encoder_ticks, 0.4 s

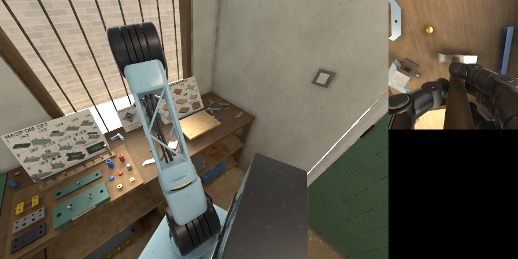R joints 32 30 -9 96 4 56 -4, 586 -431 200, -3 0 -100, 78 -62 -3, 19, tips 0 -17 176, 30 2 173, 0 26 180, -30 2 173. Torso joints 439. Base. Head -61 42. Camera -20 130 817, 36 -65 -67, -88 -48 0
2417,2393,1948,3135,2094,2686,2002,19,0,-17,176,30,2,173,0,26,180,-30,2,173,439,0,0,2048,1351,2529

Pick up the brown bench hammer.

2417,2403,1949,3143,2096,2669,2001,4,0,2,168,30,2,173,0,-9,165,-30,2,173,439,0,0,2048,1351,2529
